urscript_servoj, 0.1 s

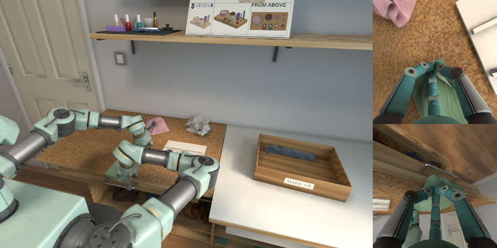R joints 82 25 -84 123 -148 95 157, 472 12 25, 39 34 -86, -12 94 32, 0, tips 0 -7 147, 6 5 147, -5 6 147. L joints 101 3 -115 65 -122 73 -38, 707 24 27, 53 8 -85, 7 -100 -5, 0, tips 0 5 148, 6 -6 147, -5 -8 148. Torso joints 217. Base. Camera -141 -421 666, 85 22 -47, 25 -97 1
servoj([1.4391, 0.4421, -1.4583, 2.1510, -2.5907, 1.6496, 2.7383]) # right
rq_move(255) # right
set_thumb([0.000, -0.007, 0.147]) # right
set_index([0.006, 0.005, 0.147]) # right
set_middle([-0.005, 0.006, 0.147]) # right
servoj([1.7633, 0.0610, -2.0143, 1.1315, -2.1362, 1.2776, -0.6714]) # left
rq_move(255) # left
set_thumb([0.000, 0.005, 0.148]) # left
set_index([0.006, -0.006, 0.147]) # left
set_middle([-0.005, -0.008, 0.148]) # left
set_torso([0.217])
set_base([0.000, 0.000, 0.0000])

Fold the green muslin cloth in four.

servoj([1.4300, 0.4519, -1.4552, 2.1535, -2.5871, 1.6399, 2.7317]) # right
rq_move(249) # right
set_thumb([0.000, 0.007, 0.140]) # right
set_index([-0.009, -0.005, 0.136]) # right
set_middle([0.010, -0.005, 0.137]) # right
servoj([1.7578, 0.0487, -2.0204, 1.1202, -2.1417, 1.2788, -0.6672]) # left
rq_move(247) # left
set_thumb([0.000, -0.010, 0.140]) # left
set_index([-0.008, 0.004, 0.137]) # left
set_middle([0.011, 0.006, 0.137]) # left
set_base([0.000, 0.000, 0.0002])
